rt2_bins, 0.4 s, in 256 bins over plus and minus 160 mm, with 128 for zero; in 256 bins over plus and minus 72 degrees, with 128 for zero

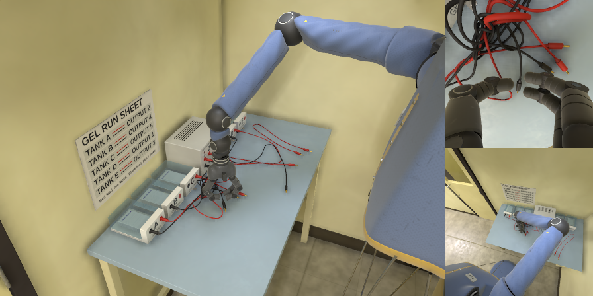R 714 -103 37, -1 0 -100, -69 -72 0, 17, tips 0 -21 159, 15 19 160, -15 19 160. Base. Camera 136 843 1016, 43 -71 -55, -86 -51 -2

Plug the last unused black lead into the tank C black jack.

0 127 127 120 105 107 129 226 128 128 128 128 128 128 128 128 128 128 128 128
